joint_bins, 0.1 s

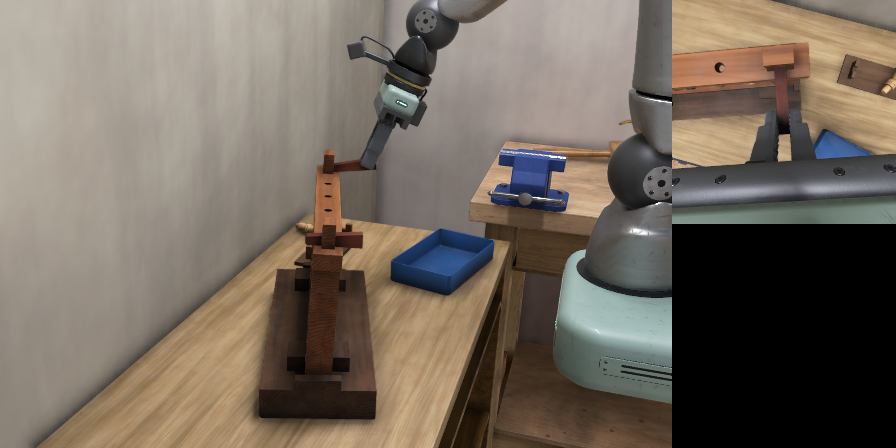R joints -13 -3 -11 130 11 32 -25, 450 41 245, 36 13 -92, 33 -95 0, 11. Torso joints 406. Base. Camera 135 1178 568, 29 -89 -34, -95 -31 2

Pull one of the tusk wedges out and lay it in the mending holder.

126 126 124 136 146 114 109 0 128 128 128 128
